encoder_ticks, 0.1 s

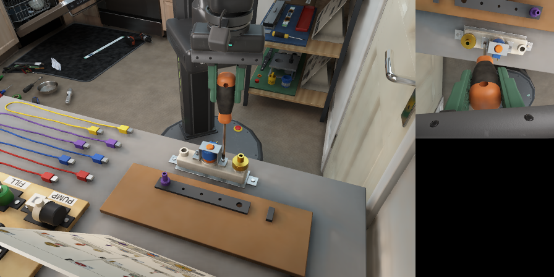R joints 12 44 63 0 73 -167, 628 -184 213, -1 1 -100, -43 -90 0, 31. Torso joints 470. Camera 1055 -367 527, -70 24 -67, 33 94 0
2183,2554,2763,2053,2880,151,31,470

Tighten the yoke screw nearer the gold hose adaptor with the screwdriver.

2180,2557,2769,2048,2870,178,22,470
